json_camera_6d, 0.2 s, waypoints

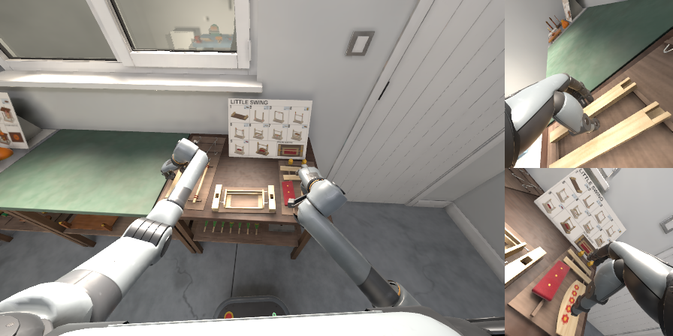R 195 67 645, 16 44 89, -7 -89 45, 94, tips 17 -8 123, 29 102 125, 6 102 125, -13 40 66. L -358 40 810, 1 67 74, 100 7 -7, 36, tips 17 -21 123, 26 -73 125, 6 -73 125, -13 -40 67. Base. Camera 1416, 0 -67 -74
{"right": {"position": [0.195, 0.067, 0.645], "rotation": [-0.985, 0.135, 0.107, -0.072, -0.889, 0.453], "gripper": 0.094, "thumb": [0.017, -0.008, 0.123], "index": [0.029, 0.102, 0.125], "middle": [0.006, 0.102, 0.125], "ring": [-0.013, 0.040, 0.066]}, "left": {"position": [-0.358, 0.040, 0.810], "rotation": [0.096, -0.738, 0.667, 0.995, 0.066, -0.070], "gripper": 0.036, "thumb": [0.017, -0.021, 0.123], "index": [0.026, -0.073, 0.125], "middle": [0.006, -0.073, 0.125], "ring": [-0.013, -0.040, 0.067]}, "base": [0.000, 0.000, 0.000]}

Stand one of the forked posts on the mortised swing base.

{"right": {"position": [0.195, 0.067, 0.645], "rotation": [-0.985, 0.135, 0.107, -0.072, -0.889, 0.453], "gripper": 0.093, "thumb": [0.017, -0.009, 0.124], "index": [0.028, 0.101, 0.125], "middle": [0.006, 0.102, 0.125], "ring": [-0.013, 0.041, 0.067]}, "left": {"position": [-0.359, 0.040, 0.810], "rotation": [0.096, -0.739, 0.667, 0.995, 0.066, -0.070], "gripper": 0.027, "thumb": [0.016, -0.026, 0.123], "index": [0.026, -0.068, 0.125], "middle": [0.006, -0.068, 0.125], "ring": [-0.013, -0.040, 0.067]}, "base": [0.000, 0.000, 0.000]}
